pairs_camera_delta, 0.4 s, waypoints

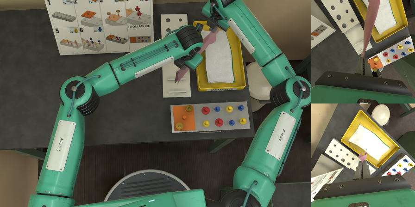R 220 -285 1253, 0 26 97, 78 60 -16, 2. L 102 -139 1214, 0 27 96, 78 60 -17, 2. Base. Camera 2221, 0 -26 -97

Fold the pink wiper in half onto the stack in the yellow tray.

R: position x=-1 y=+0 z=+0 grip=-1 | L: position x=-1 y=+0 z=+0 rotation rx=+0.1 ry=+0.1 rz=+0.0 grip=-2 | base forward=+83 left=-35 turn_left=-7.8
